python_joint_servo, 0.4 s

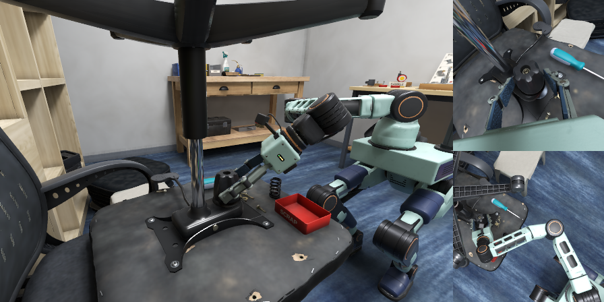R joints 38 94 97 98 38 -100 89, 705 -33 622, 59 -44 -67, -60 -80 0, 77. Torso joints 15. Base. Camera 942 390 886, -45 -83 -33, -88 47 0
arm.servo_j([0.656, 1.647, 1.695, 1.711, 0.670, -1.748, 1.545])
arm.gripper.move(0.077)
torso.move(0.015)
base.move(0.000, 0.000, 0.000)

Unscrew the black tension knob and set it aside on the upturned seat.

arm.servo_j([0.662, 1.646, 1.695, 1.711, 0.671, -1.743, 1.542])
arm.gripper.move(0.037)
